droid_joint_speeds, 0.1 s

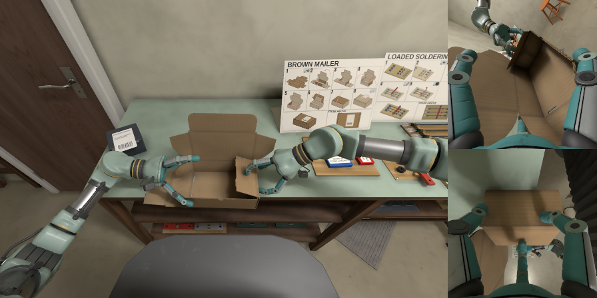R joints 76 52 -99 110 -87 46 63, 442 -107 932, 1 68 -73, -86 39 34, 85, tips 0 -70 147, 37 19 146, -35 20 146. L joints 21 36 -25 95 -87 80 137, 440 94 953, 1 -98 -18, -83 9 -54, 142, tips 0 92 141, 74 -43 144, -86 -51 135. Torso joints 426. Base. Head 0 49. Camera 104 0 1459, 66 0 -75, 0 -100 0

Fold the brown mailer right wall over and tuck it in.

[0.01, 0.00, -0.01, 0.00, 0.00, -0.01, 0.00, 0.40, 0.000, 0.000, 0.000, 0.010, 0.002, 0.000, 0.000, 0.000, 0.000, 0.00, 0.00, 0.00, 0.00, 0.00, 0.00, 0.00, 0.00, 0.000, 0.000, 0.000, 0.000, 0.000, 0.000, 0.000, 0.000, 0.000, 0.000, 0.000, 0.000, 0.00, 0.00, 0.00]
